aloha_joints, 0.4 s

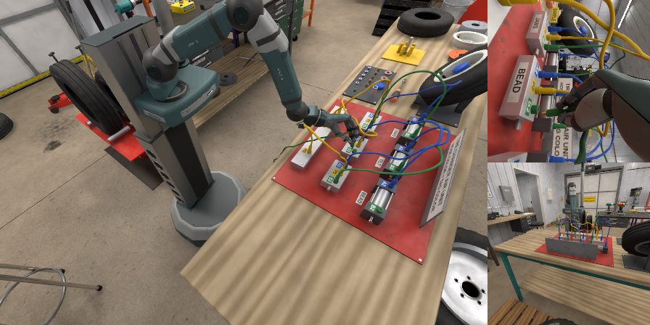R joints -21 57 101 -50 -50, 703 228 956, 76 -20 -61, 46 83 30, 0, tips 14 39 124, 27 56 127, 6 47 124. Torso joints 739. Base. Camera 714 -446 1570, -39 49 -78, 84 53 -8
[-0.364, 0.992, 1.771, -0.879, -0.874, 0.00, 0.014, 0.039, 0.124, 0.027, 0.056, 0.127, 0.006, 0.047, 0.124, 0.739, 0.000, 0.000, 0.000]

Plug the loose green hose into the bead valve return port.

[-0.364, 1.030, 1.680, -0.824, -0.874, 0.00, 0.017, 0.050, 0.120, 0.022, 0.043, 0.123, 0.006, 0.045, 0.123, 0.739, 0.000, 0.000, 0.000]
